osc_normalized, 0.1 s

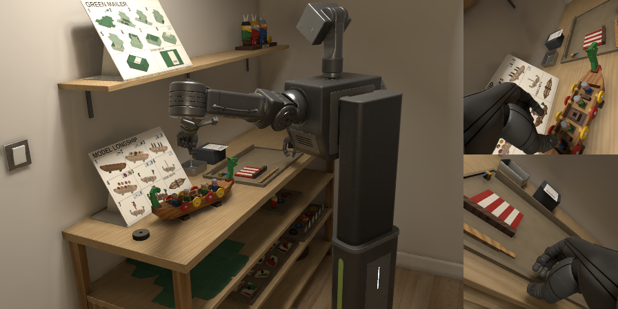R 570 -280 920, 0 0 -100, 97 26 0, 17, tips 13 25 105, 20 54 105, 5 54 105, -8 34 56, -18 33 50. L 399 331 1096, 0 0 -100, -96 26 0, 20, tips 13 -17 105, 13 -62 105, 5 -37 62, -8 -34 55, -18 -33 50. Base. Camera -951 1059 1574, 79 -53 -30, -56 -83 -4

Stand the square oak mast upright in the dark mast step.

[0.000, 0.000, 0.000, 0.000, 0.000, 0.000, 0.60, 0.000, 0.000, 0.000, 0.000, 0.000, 0.000, 0.000, 0.000, 0.000, 0.000, 0.000, 0.000, 0.000, 0.000, 0.000, 0.000, 0.000, 0.000, 0.000, 0.000, 0.000, 0.50, 0.000, 0.000, 0.000, 0.000, 0.000, 0.000, 0.000, 0.000, 0.000, 0.000, 0.000, 0.000, 0.000, 0.000, 0.000, -0.080, 0.042, 0.071]
